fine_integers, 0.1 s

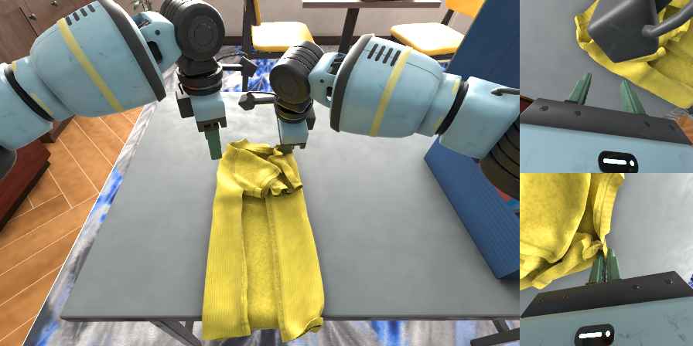R 650 -60 27, 24 0 -97, 97 8 24, 5. L 597 92 85, -2 0 -100, -95 -31 2, 52. Base. Head 0 49. Camera 223 0 422, 66 0 -75, 0 -100 0
64975,-6047,2663,20036,21700,2399,452,59711,9211,8545,25315,-18415,-259,5194,0,0,0,-15,8516

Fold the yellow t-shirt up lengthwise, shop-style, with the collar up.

64982,-6057,2652,20040,21706,2398,260,63009,8203,7145,24151,-19933,-269,5197,-3,0,1,-15,8519
